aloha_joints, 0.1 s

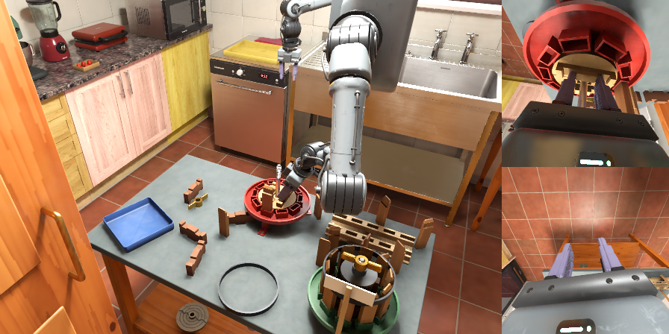R joints 74 85 -87 123 -80 -8 38, 329 -421 1100, 0 0 -100, -100 1 0, 48. L joints -11 47 -77 125 51 -57 23, 194 155 910, 42 -8 -90, 18 98 0, 37. Torso joints 773. Base. Camera -6 1154 1731, 25 -78 -58, -95 -31 0
[-0.190, 0.826, -1.341, 2.179, 0.886, -0.992, 0.397, 0.39, 1.292, 1.482, -1.519, 2.147, -1.390, -0.141, 0.661, 0.51, 0.773, 0.000, 0.000, 0.000]

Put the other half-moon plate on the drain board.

[-0.191, 0.824, -1.342, 2.179, 0.889, -0.993, 0.393, 0.00, 1.293, 1.483, -1.519, 2.148, -1.391, -0.141, 0.661, 0.51, 0.773, 0.000, 0.000, 0.000]
